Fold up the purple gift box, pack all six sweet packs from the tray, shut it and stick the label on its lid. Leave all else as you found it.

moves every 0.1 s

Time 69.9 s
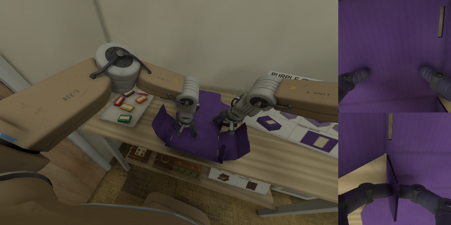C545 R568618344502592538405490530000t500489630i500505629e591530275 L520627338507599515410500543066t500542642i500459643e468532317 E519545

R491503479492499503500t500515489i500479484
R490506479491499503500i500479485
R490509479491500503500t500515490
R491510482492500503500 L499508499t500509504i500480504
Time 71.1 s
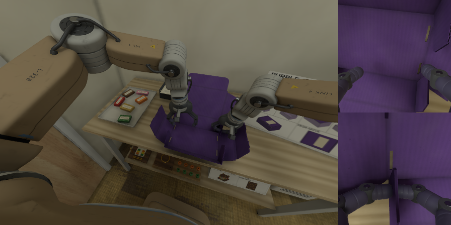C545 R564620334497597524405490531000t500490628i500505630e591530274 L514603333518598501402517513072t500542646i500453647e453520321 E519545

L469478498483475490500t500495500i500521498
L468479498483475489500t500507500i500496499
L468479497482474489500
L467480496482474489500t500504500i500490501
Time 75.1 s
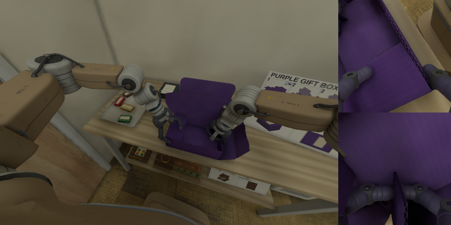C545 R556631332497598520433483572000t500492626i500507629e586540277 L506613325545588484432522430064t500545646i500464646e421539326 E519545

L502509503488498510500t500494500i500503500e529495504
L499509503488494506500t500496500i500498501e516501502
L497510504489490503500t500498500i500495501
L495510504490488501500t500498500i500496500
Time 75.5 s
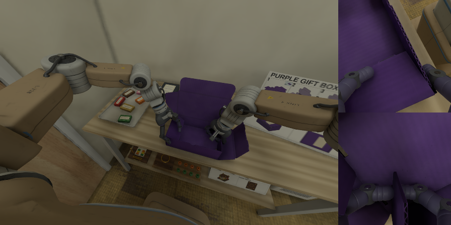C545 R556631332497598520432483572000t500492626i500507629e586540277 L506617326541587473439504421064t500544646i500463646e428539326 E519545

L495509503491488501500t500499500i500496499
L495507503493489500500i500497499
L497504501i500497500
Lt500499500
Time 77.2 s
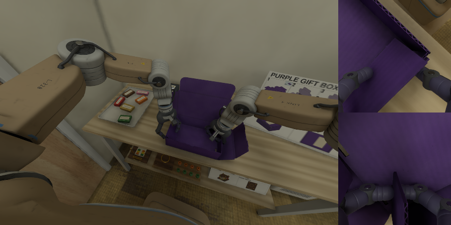C545 R556631332497598520432483572000t500492626i500507629e586540277 L501620331510598484410502456045t500529644i500468645e446531325 E519545

L501505505510511505500t500489497i500527492e519493495
L499505503510510504500t500492498i500524492
L499505503510509504500t500492498i500521493
L499505504509508503500t500492495i500519491
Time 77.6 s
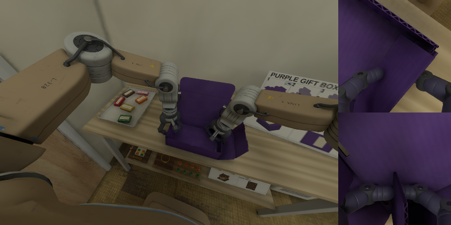C545 R556630332497598520432483572000t500492626i500507629e586539277 L502621333504600495405502469027t500522642i500478642e452528323 E519545

R500509496499501500500 L499504504509509503500t500492495i500516492
Rt500509496i500481489 L500503502509511502500t500493495i500514492
Rt500503499i500492497 L500502502508511502500t500492494i500519480
Rt500499500i500500501 L500502502507510501500t500493494i500512488
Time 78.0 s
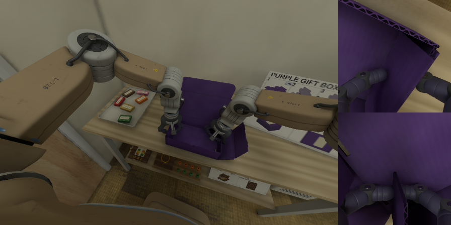C545 R556631332497598520433484572000t500492625i500507629e586540277 L502622334500600509401502486019t500520639i500484638e455527322 E519545

Rt500496501i500502501 L500502501506510500500t500498499i500504498
Rt500494501i500504500 L500502501506512500500t500517505i500508496
Rt500486506i500513501 L499502500504513499500t500509503i500517490
R500503497501499500500t500483507i500515501 L498503498502514498500t500496499i500525481
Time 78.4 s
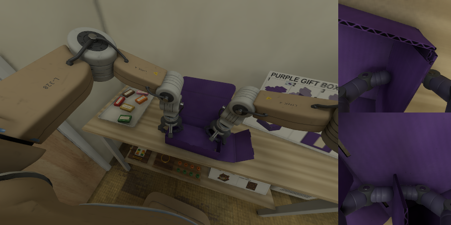C545 R556631331497598519433484572004t500490623i500511629e585540277 L502623335503599516400502503025t500530642i500489632e455526322 E519545

R502489498501495499500t500481509i500515502 L497503497501514497500t500484495i500526480
R505476497501490498500t500481508i500506501 L495503498501513497500t500487496i500524483
R503479499501491500500t500488504i500499501 L498501498500509497500t500483488i500523486
Rt500499500 Lt500480478i500522487
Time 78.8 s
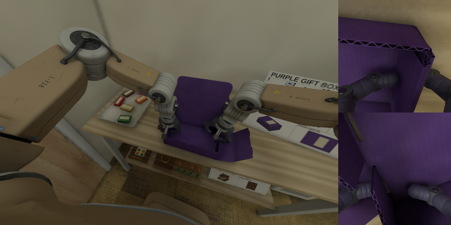C545 R556625331497598519425485565037t500470633i500523631e587535276 L502624335509598517402505521009t500525639i500500627e450526323 E519545

R500498499500499500500t500505498i500497500
Rt500510498 Lt500480482i500519488
Lt500482487
Rt500505499 L500498499500500500500
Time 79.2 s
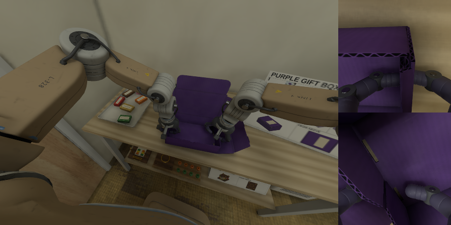C545 R556625331497598519425485564026t500478631i500520631e587535276 L502625334510598516403506522004t500523632i500502628e449526323 E519545

R501498498500499500500 L500499499t500487492i500516489
R504492495500490498500 L500501498501505499500t500491495i500511493
R509486492501481496500 L500503496501510497500t500494496i500509495
R510482492501478496500 L499503497500508497500i500509494
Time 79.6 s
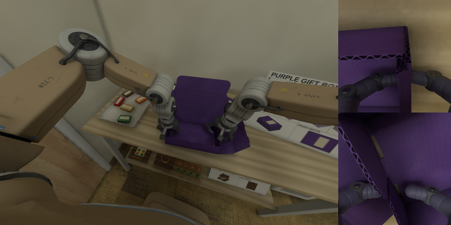C545 R558622329497598519416487553024t500480630i500520631e589532275 L502625334513598516404508528004t500524632i500502628e448527323 E519545

R509481493500480496500 L498502498
R505474496500485497500 L498501499500501500500
R499468499500492499500t500503500i500495500 L497502499t500490496i500511492
R479473506503495505500 L499502498t500489495i500513490
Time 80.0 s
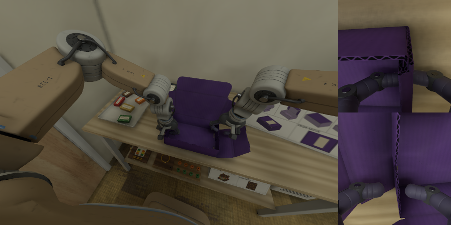C545 R560612328497598519406490534023t500480630i500520631e592525273 L501626334514598516406509532005t500524631i500503627e446527324 E519545

R457484513507496511500t500503500i500495500 L503502496t500487494i500515488
R445491517508496515500t500503500i500495500e491507505 L512501490500502500500t500486494i500517486
R444492518509496515500t500503500i500495500 L520501485500503500500t500484493i500519484
R444492518509495516500t500503500i500495500 L518501486i500519483
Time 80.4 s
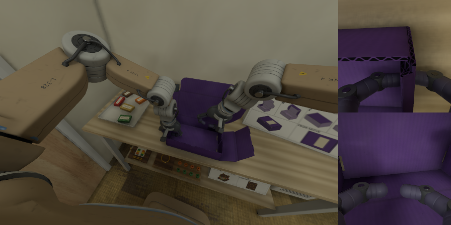C545 R540607335478593528408471526013t500484630i500513631e589526274 L506626331514598516406508533004t500524631i500503626e451528323 E519545

R444492518510495516500t500504500i500495500 L512501490i500520482
R445492518510496516500t500504500i500495500 L505501495500501499500i500520481
R447492518509497516500t500504500i500495500
R463495512506498511500t500504500i500495500
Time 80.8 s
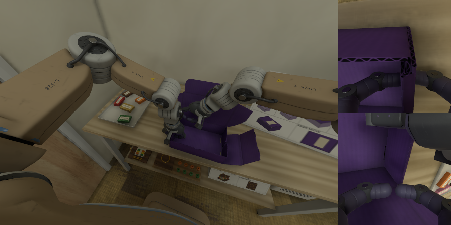C545 R516604343457582537416448516003t500489630i500508631e583533277 L509626329515598516407508535004t500524631i500503627e453528322 E519545

R486497504t500504500
Rt500504500 Lt500484494i500520480
R501499498501500501500t500504500
Rt500502498i500495497 Lt500485495i500521479
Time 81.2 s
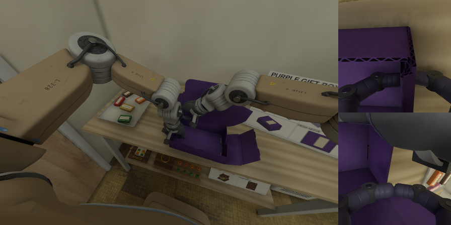C545 R513603344453579539418445514000t500492631i500506632e583535277 L509626329515598516407508535004t500524631i500503627e453528322 E519545

Ri500495497
Li500521478
R500498499
Rt500502499
Li500521476
Ri500497498
hold
Rt500501499
Li500521475
R495503501 Lt500488496i500519480
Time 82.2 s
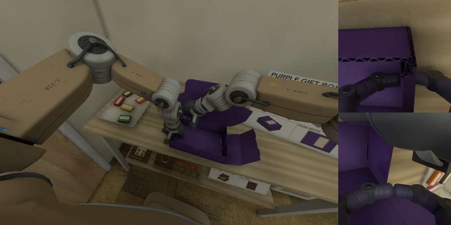C545 R513603344453579539418445514000t500491630i500505631e583535277 L509626329515598516407508535004t500524631i500503626e453528322 E519545

R484512508500499500500 Lt500489497i500516485
R480518510 Lt500491497i500514488
R488519506501499500500 L500503498i500512490
R498516500 L500505498t500492497i500511491
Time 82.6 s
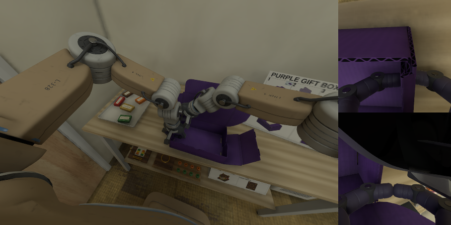C545 R507610348452579538418444512000t500492629i500505630e575540279 L509626329515598516407509535005t500525631i500503626e454528322 E519545

R503514497t500501500i500496498 L501507498i500510492
R503517497t500502499i500491495e499507500 L500508498t500492498i500510493
R503520497t500502499i500488494e499509500 L500509498499500500500t500493499i500509494
R502520497i500488495 L500509498
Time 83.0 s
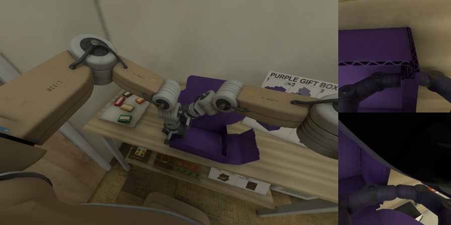C545 R508612349452578540418444511000t500496626i500508629e575540280 L509627330514598516407508535005t500525630i500503626e454529323 E519545

Rt500500501i500488496
R500512497t500499502 L500505498i500509495
R498501498 L500502499
R496494498i500488497 L500501499
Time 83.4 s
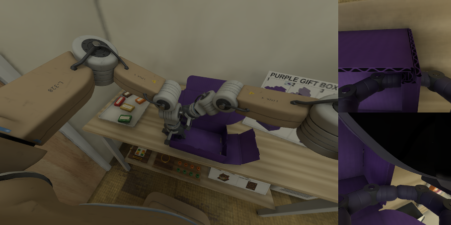C545 R508612348453579539417445512000t500495626i500508628e575540280 L509628330514598515407508535005t500525630i500503625e454530323 E519545

hold
R498497499t500500499i500494497
Rt500497501i500500501
R499499498500500500500i500501500
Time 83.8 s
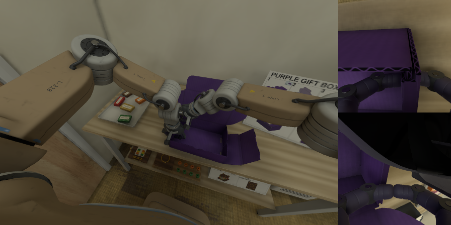C545 R508611348453579539418445512000t500492627i500505629e575540279 L509628329514598515407508535005t500525630i500503626e454529323 E519545

R500499498
Rt500501500i500497498
R505495495t500500501i500497498 Lt500489497i500512491
R513486488t500494501i500505500 Lt500484494i500518484
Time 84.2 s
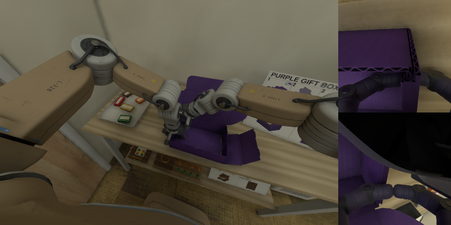C545 R508610347453579539417445512000t500491628i500505629e576539279 L509628329514598515407508535005t500525630i500503626e454529322 E519545

R520478483t500487502i500516502 L499502499t500483494i500519483
R522475481t500486502i500519502 L496502499i500520482
R521479481497503503500t500492501i500513501 L489502500
R520484480491511506500t500485500i500517500 L476502502
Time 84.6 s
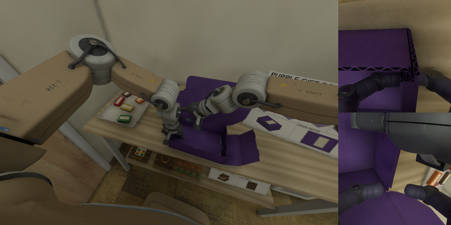C545 R516602340452579539419444514027t500477630i500521631e589534276 L507628330514598515407508535005t500524631i500503626e452529323 E519545

R518489479486516509500t500488502i500513501 L472502503t500485495i500521480e475497505
R517490479484518511500 L478502502
R518491479484518511500t500497501e524500489 L488502500500501500500t500492497i500513489
R519491479484519510500t500500499i500501500 Lt500499500i500502499
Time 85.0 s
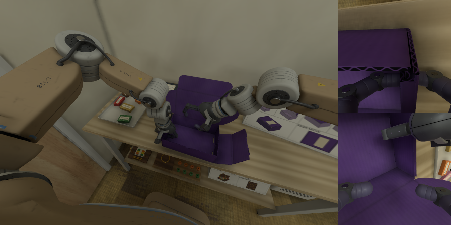C545 R524598332450579535434439545051t500465632i500533632e600534271 L499628331515598516407508535005t500524631i500503627e445527324 E519545

R519491479484519510500 Lt500502500i500499500
R517491479484518511500t500501500i500499500 Lt500504499i500496500
R520492478484519511500t500501500 Lt500508500i500485502
R526494477483520511500 Lt500510500i500474502
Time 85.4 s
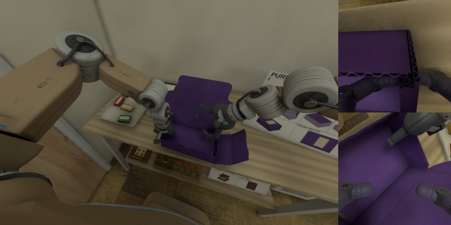C545 R532594323447579531460444573050t500466631i500533632e610535265 L498629330515598515407508536014t500528630i500498627e445528324 E519545

R532497475482522512500 L497491499t500503501i500478503
R534497474482522513500 L491475500500499500500t500495500i500487502
R534497474482522513500e530508468 L489461501t500490499i500496501
R533497475481522513500e527505467 L492453501t500492499i500500501
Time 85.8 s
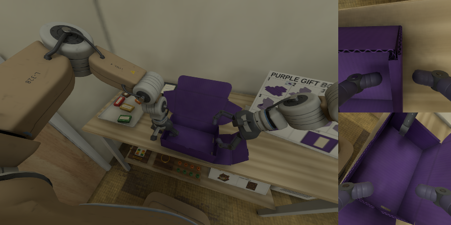C545 R546593313443577529496462592049t500467631i500533632e623539252 L496620331515598516407509535034t500528631i500477630e440522323 E519545

R539501477483520512500 L498456500e493471491
R550508481486516509500 L503465500
R559513484489513508500 L515476500500502503500
R563518485489512507500 L534491499501506507500
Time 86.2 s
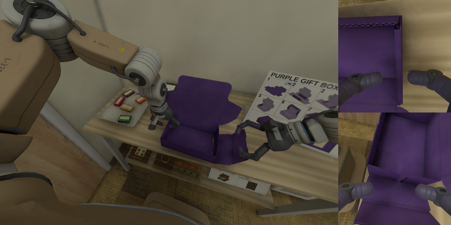C545 R566596305439574528524483596049t500467631i500533632e633542235 L498605332514598515407508536029t500523630i500478630e440512320 E519545

R553514487491510506500 L545506500501508508500
R528507492 L540526501501505505500
R506501498 L524540503
L509545502
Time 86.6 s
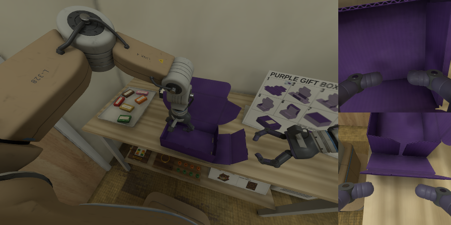C545 R579600302437572528533493594049t500467631i500533632e635543228 L512614332507599515409499542029t500523630i500478630e459519318 E519545

L502543500e512529503
R498498499 L499535499e508523502
L498525499
L498519499
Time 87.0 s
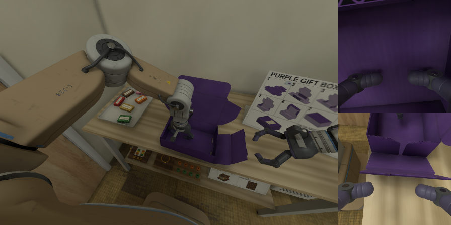C545 R579600302437573528533492594049t500467631i500533632e635543228 L514629332507599516409500542029t500523630i500478630e464529319 E519545

L498513499
L498507499t500503501
Lt500499500i500504500
Lt500496499i500508498
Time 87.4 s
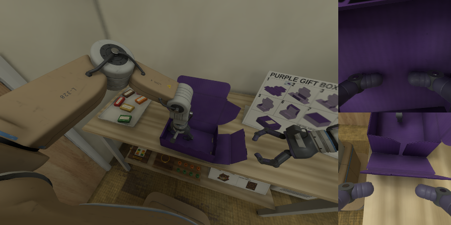C545 R579600302437573528533492594049t500467631i500533632e635544228 L514632333507598516409500542028t500524628i500479628e464531319 E519545

Lt500494499i500511497
Li500508498
Lt500497502i500501501
R498498500 Lt500500503i500496503
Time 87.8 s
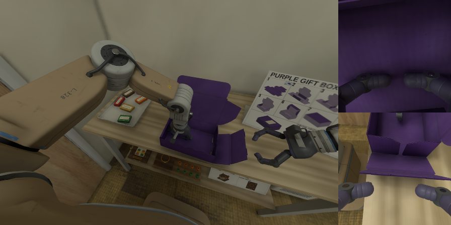C545 R579600302437573528533492594049t500467631i500533632e635543228 L514632333507598516409499542014t500519626i500488626e464531319 E519545

Lt500502503i500494503
Lt500503503i500493503
Li500493504
Lt500503504
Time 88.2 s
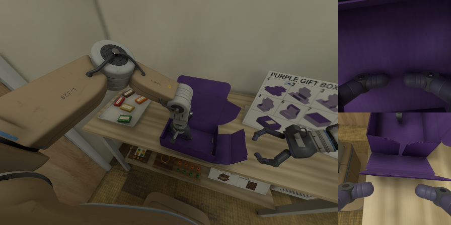C545 R579600302437573528533492594049t500467631i500533632e635543228 L514632333507598516409499542016t500519626i500486626e464531319 E519545

R498501499 Lt500504504i500493504
R498514499
R498529498500501500500 L499505499
R498537498
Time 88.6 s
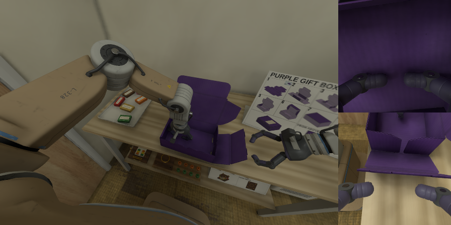C545 R579606302437573528533493594049t500467631i500533632e635546229 L514632333507598516409500542018t500519627i500484627e464531319 E519545

R498539498 L498506499
R497539498500501500500 L498507499
R496537499500502500500
R486525503500503500500
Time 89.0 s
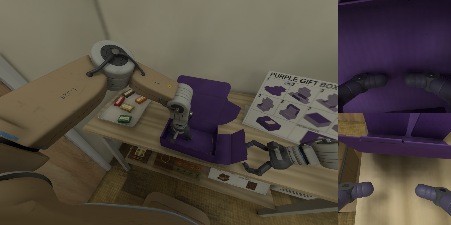C545 R578623302437573528535493594049t500467631i500533632e634554230 L514632333507598516409499542018t500519626i500484627e464531319 E519545

R473510509499503500500 Li500494504
R465502512498504501500e491506520 L498507499
R465499512497504501500
R473491509499502500500
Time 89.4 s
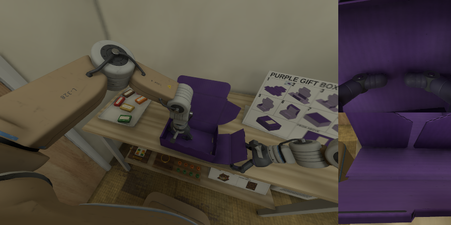C545 R566626306438573529539496592049t500467631i500533632e630557237 L514632333507598516409499542018t500519626i500484626e465531319 E519545

R481483506501499500500
R483479505502498499500
R481481506502498499500
R479485507501498499500
